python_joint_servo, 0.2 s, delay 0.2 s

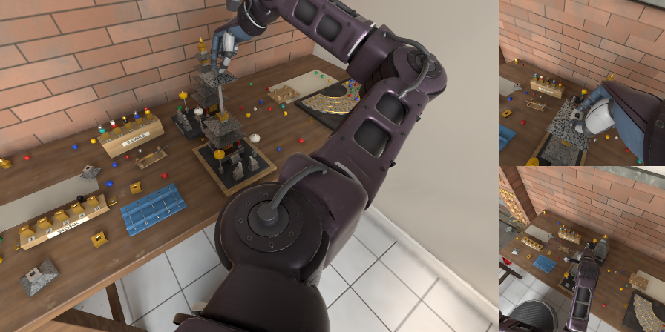R joints 81 122 -63 97 106 -66 25, 275 -560 1086, 27 32 -91, 76 -65 0, 8, tips 14 24 104, 13 51 106, 6 38 52, -8 36 47, -18 35 43. Torso joints 610. Base. Head -75 49. Camera 69 -79 1329, 17 -63 -75, -97 -26 0
arm.servo_j([1.421, 2.130, -1.099, 1.688, 1.849, -1.154, 0.443])
arm.gripper.move(0.008)
arm.move_thumb(0.014, 0.024, 0.104)
arm.move_index(0.013, 0.051, 0.106)
arm.move_middle(0.006, 0.038, 0.052)
arm.move_ring(-0.008, 0.036, 0.047)
arm.move_little(-0.018, 0.035, 0.043)
torso.move(0.610)
base.move(0.000, 0.000, 0.000)
head.move(-1.311, 0.852)

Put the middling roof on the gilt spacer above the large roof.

arm.servo_j([1.425, 2.134, -1.125, 1.699, 1.836, -1.129, 0.438])
arm.gripper.move(0.000)
arm.move_thumb(0.015, 0.036, 0.101)
arm.move_index(0.015, 0.039, 0.102)
